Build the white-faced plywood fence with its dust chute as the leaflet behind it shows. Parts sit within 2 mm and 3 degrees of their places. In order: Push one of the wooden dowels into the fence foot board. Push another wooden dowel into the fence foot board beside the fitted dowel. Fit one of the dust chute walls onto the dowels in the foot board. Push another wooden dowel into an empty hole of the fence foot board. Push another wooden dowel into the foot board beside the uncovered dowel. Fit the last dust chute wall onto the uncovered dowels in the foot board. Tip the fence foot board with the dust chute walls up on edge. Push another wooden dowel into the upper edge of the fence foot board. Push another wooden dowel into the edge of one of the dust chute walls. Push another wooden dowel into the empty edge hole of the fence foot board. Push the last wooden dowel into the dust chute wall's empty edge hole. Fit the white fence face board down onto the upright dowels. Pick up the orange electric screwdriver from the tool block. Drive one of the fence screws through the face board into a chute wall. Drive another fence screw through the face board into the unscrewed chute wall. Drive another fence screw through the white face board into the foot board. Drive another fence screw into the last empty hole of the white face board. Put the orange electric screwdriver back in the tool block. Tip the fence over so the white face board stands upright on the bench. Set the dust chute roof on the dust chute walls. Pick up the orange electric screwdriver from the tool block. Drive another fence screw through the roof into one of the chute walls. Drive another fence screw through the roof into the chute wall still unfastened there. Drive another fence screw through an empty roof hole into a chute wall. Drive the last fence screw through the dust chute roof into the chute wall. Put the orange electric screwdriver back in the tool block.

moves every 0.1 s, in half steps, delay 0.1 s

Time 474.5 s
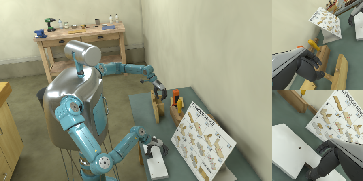C528 R511757525499600500599501514075t515502625i521592625m504592625e441710464 L526723632499600497415501553019t515470624i524437625m506437625e446679685

R500504500
hold
Rt500505500i500494500m500494500
Rt500510500i500489500m500489500
Rt500511500i500488500m500488500
Rt500511500i500488500m500488500
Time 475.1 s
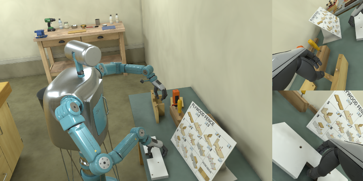C528 R511759525499600500599501514061t515508625i521584625m504584625e440711464 L526723632499600497415501553019t515470624i524437625m506437625e446679685

Rt500510500i500495500m500494500
Rt500504500i500499500m499500500
Rt500507499i500495499m500499499
Rt501515497i500489498m500495498
Rt501522496i500484497m500491498
hold
Rt501524495i499483497m500490498
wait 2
R500490500t502524495
R500480500
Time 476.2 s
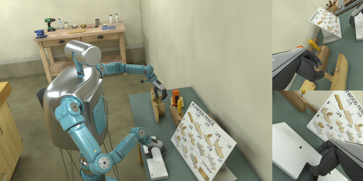C528 R511759525499600500599501514048t515515624i521577625m504577625e440711464 L526723632499600497415501553019t515470624i524437625m506437625e446679685

R501468501
R500466500
R500468500
R500478500
hold
